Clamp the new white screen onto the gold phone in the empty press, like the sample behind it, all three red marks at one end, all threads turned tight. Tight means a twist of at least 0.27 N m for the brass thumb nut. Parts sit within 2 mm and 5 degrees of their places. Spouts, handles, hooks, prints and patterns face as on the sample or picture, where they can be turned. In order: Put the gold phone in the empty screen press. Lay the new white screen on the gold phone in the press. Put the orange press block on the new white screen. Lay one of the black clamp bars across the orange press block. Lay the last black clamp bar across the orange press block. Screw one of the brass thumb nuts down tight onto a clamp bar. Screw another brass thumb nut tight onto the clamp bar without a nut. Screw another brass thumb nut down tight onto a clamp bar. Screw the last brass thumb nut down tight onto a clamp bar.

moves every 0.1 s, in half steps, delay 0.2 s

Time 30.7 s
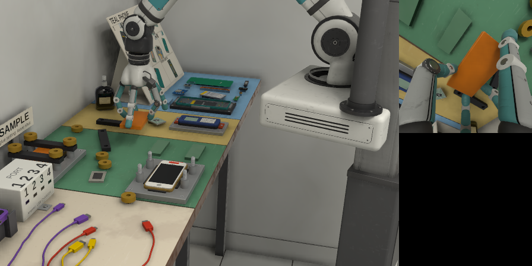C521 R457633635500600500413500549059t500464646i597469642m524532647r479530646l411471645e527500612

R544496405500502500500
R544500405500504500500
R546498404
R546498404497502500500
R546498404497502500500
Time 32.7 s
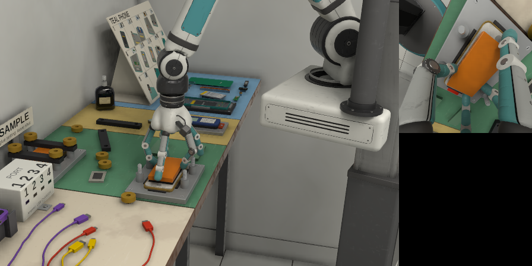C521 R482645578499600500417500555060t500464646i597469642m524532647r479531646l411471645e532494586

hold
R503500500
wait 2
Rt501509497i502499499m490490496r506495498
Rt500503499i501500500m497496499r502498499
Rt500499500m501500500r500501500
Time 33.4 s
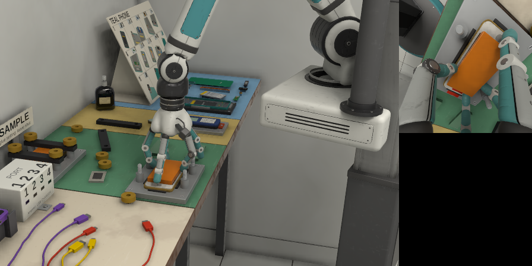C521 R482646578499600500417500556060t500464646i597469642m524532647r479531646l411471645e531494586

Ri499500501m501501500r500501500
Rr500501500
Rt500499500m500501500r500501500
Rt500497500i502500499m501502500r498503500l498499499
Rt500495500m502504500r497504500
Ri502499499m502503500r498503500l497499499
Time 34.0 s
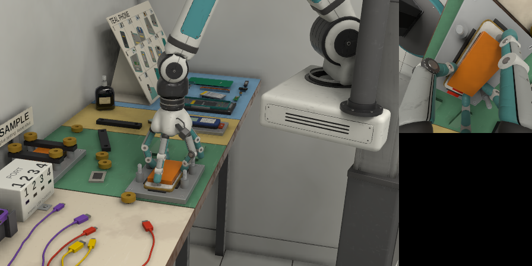C521 R482646578499600500417500556065t500461646i597468642m526534647r478532646l411471645e531494586

Rt500497500i508497494m500501500r498502500l489496494
Ri506498496l487496492
Rt500499500i511497492r498501500l487496492
Ri508498493l488496491
Ri508497493l490497492
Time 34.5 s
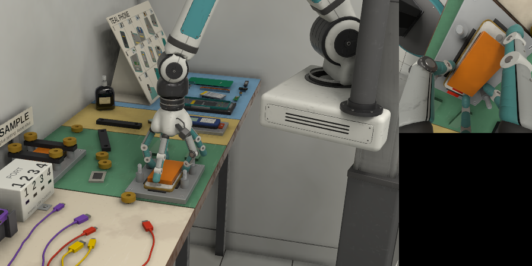C521 R482646578499600500417500556072t500456646i604466637m527536647r475536646l398467638e531494586

Ri506498494l493498494
R503494500t500501500m498498499r500499500
R503476500t500505500m496495499r502496500l498499498
R502456503t500508500i503499497m495493500r505493500
R494440512500496500500t500511500m494491500r506491500
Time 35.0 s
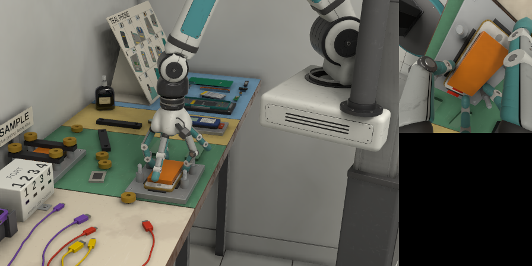C521 R482645578499600500417500556070t500457646i609465633m525535646r474535646l388464630e532493586

R482438523500490500500t500502500m499499500r501499500
R456456548500478500500t500507498i502499498m496495498r504495499l503501503
R434478572500468500500t500501500i503499497m499499500r501499500l499500500
R420492584499462498500t500503500m498497500r502497500
R417496589500460500500m500500501r501500500l499500499
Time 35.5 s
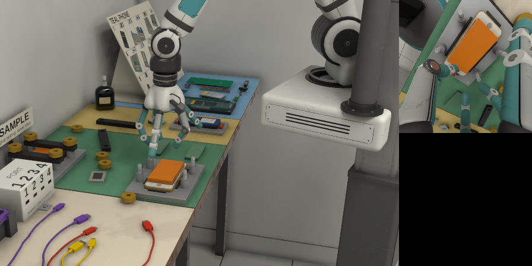C521 R473633588499600499410500543051t500468646i609465633m520527646r480528646l388464630e537490591

R417498589503460500500t500507497i501500499m496495498r504495498l502501501
R417498589503460500500t500500501i504499497m499499500r501499500l499500499
R417498589501460502500t500503499i503499497m498497499r501498499l499499499
R418498591501460502500t500507498i501500499m496494498r504495498l500500499
R419500589501460502500t500499500i502499498m501501501r499501501l497499497
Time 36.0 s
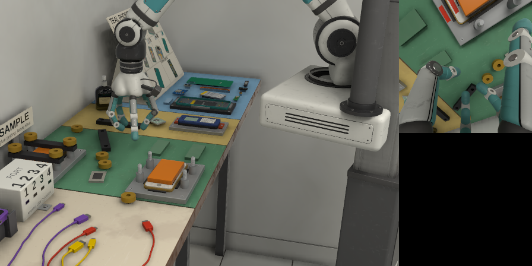C521 R449632612500600499400500507045t500470646i611464631m518525646r482525645l390465632e524500602

R423504584501462502500t500496502r499501502
R437520566501470502500
R459538545501480502500
R479546523501490502500t500499500
R495542506
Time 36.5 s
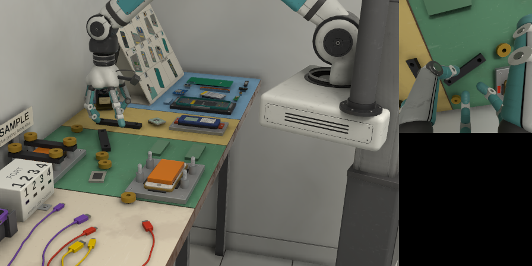C521 R431637631501600499403500477047t500468647i613463629m519525646r481526647l388464630e512515611

R503526500
hold
hold
hold
R500512500
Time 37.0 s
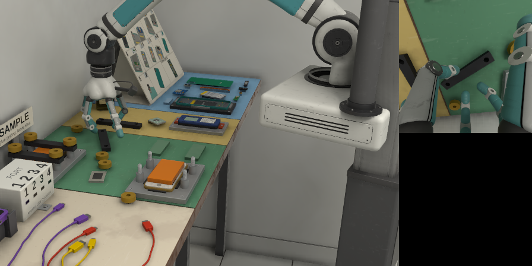C521 R430643632500600500403500476048t500468646i613463629m519526646r481526647l388464630e509519612

R500528500
R502532499
R502524499
R503520500
R503516500
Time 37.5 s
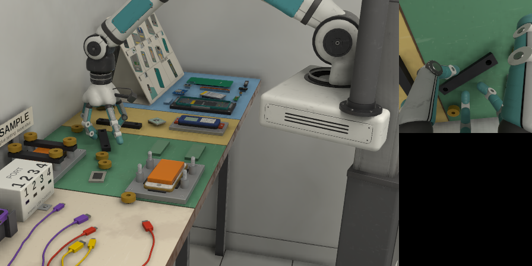C521 R430649632500600500403500476048t500468646i613463629m519526646r481526647l388464630e507523612

R503510500
hold
hold
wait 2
Rt500501500m499499500r501498500
Rt500505500m497496500r503495500
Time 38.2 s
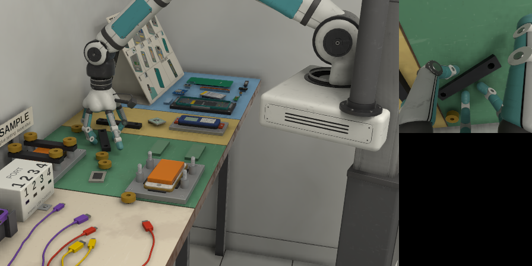C521 R430652632500600500403500476048t500468646i613463629m519526646r481526647l388464630e506524612

Rt500508500m495493500r505493500
Rt500511500m494491500r507491500
Rt500511500m493491500r507491500
Rt500502499m499498499r502498499
Rt500506496i498501502m496495497r504494496l502501502
Rt500512493i495502504m494491494r506490493l506502505
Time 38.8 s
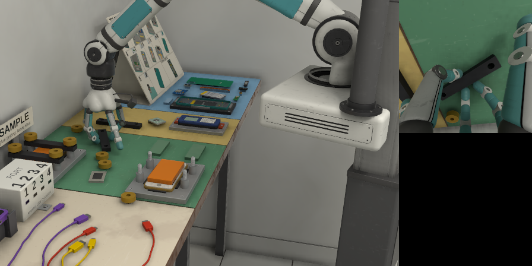C521 R430652632500600500403500476026t500479647i613463629m512517647r488517648l388464630e506524612

Rt500516492i494502505m493489494r508488493
Ri494502505m494490494l506502505
Ri494502505r506489494l506502505
Ri494502505l506502505
Ri494502504l506502504
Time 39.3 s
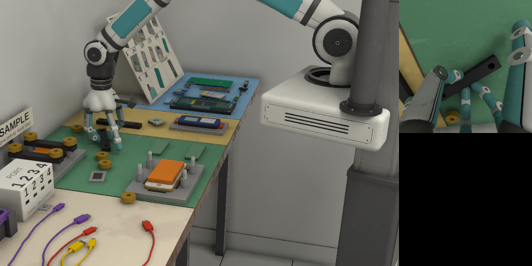C521 R430652632500600500403500476022t500480646i606466635m511516645r490516646l394466635e506524612

Ri494502504r505488494l506502504
Ri494502504m495490495r504488494l506502504
Ri493502504m496490495l507502504
hold
hold
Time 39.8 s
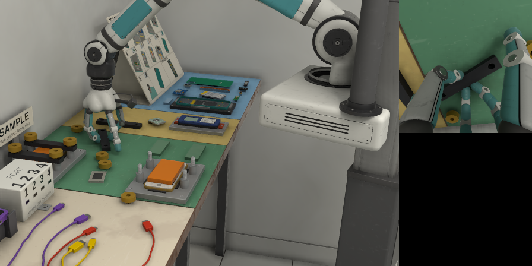C521 R430652632500600500403500476022t500480646i598468641m510516645r490516646l403469641e506524612

Ri496501502m496489495l503501502
hold
hold
hold
Rt500515492i498501501m497489494r504488494l500500499
hold
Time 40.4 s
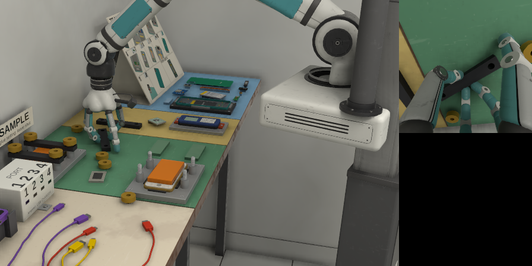C521 R430652632500600500403500476022t500480646i591470645m511516646r490516646l409470645e506524612

hold
Rr503488494l502501501
hold
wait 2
R503476500
R503456500t500515491m498489495r503488494
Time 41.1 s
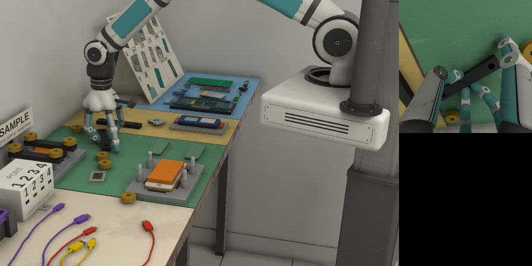C521 R430652632500600500403500476022t500480646i589471645m511515645r489515646l411471645e506524612

R503442500
R503440500500498500500
R504438499
R509440496500496500500
R520446483500490500500
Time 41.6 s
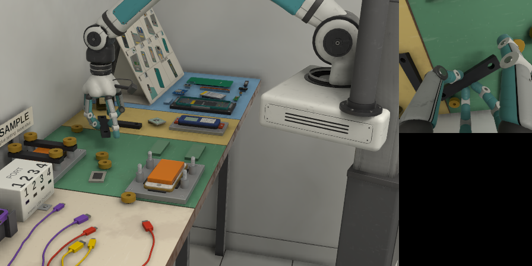C521 R430638632500600500403500475022t500480646i589471645m511515645r489515646l411471645e511516611

R533454468500480500500m499488494r502487494
R555472447500468500500
R570488433500460500500
R577496426499456498500
R578498425499454498500
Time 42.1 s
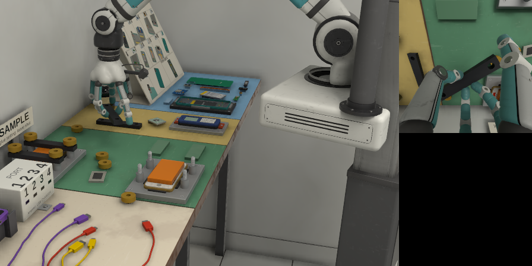C521 R441629621499600500411500454022t500480646i589471645m511515645r489515646l411471645e520504605

R578498425500454500500
R578498425500454500500m499489495r501488494
R578498424499454498500
R577498426499454498500
R577498426499456498500
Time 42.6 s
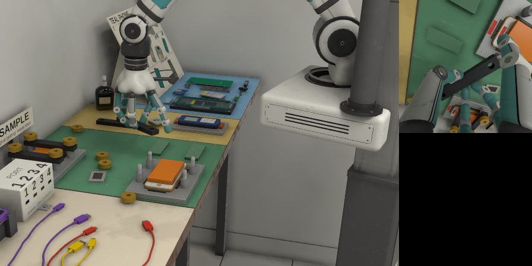C521 R461629600500600500438500421022t500480646i589471645m511515645r489515645l411471645e532493596

R575498427500456500500
R570504433500460500500
R558512444499466498500
R538526464499478498500
R518532484499490498500m500489495r500488495
